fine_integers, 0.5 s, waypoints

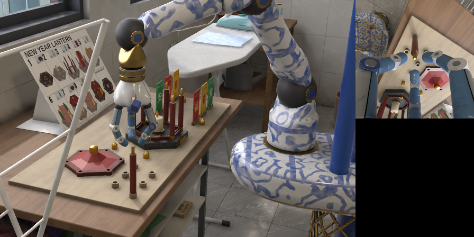R 458 326 173, -1 0 -100, 98 -20 -1, 29, tips 0 -22 146, 20 11 146, -20 11 146. Base. Camera 187 1442 671, 14 -92 -36, -99 -16 3
45785,32560,17349,-24351,-19811,103,2929,0,-2246,14590,1996,1113,14622,-1958,1136,14622,0,0,0

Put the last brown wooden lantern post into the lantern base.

45819,32594,15803,-24334,-19813,23,2688,0,-2146,14590,1796,1013,14622,-1758,1036,14622,8,0,1
